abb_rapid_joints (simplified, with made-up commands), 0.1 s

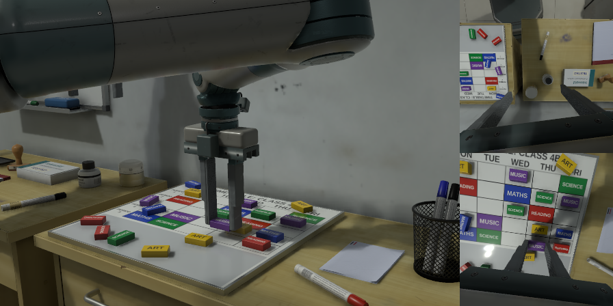R joints 102 56 -112 112 91 -76 -117, 554 -329 794, 0 0 -100, -15 -99 0, 43. L joints 106 17 -94 65 103 -97 48, 724 107 992, 0 0 -100, 0 100 0, 128. Torso joints 577. Base. Camera -201 -762 1107, 86 47 -22, 48 -88 -3
T_ROB_R: MoveAbsJ [101.7,55.6,-111.9,111.9,91.2,-76.4,-116.6], v10, fine, tool0;
T_ROB_R: g_MoveTo 43.5;
T_ROB_L: MoveAbsJ [105.9,17.2,-93.8,65.2,103.3,-97.2,48.4], v10, fine, tool0;
T_ROB_L: g_MoveTo 128.0;
Set_torso [576.7];
Set_base [0.0,0.0,0.0];

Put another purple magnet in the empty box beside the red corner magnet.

T_ROB_R: MoveAbsJ [100.6,55.8,-112.2,112.0,90.1,-75.5,-116.3], v50, fine, tool0;
T_ROB_R: g_MoveTo 40.6;
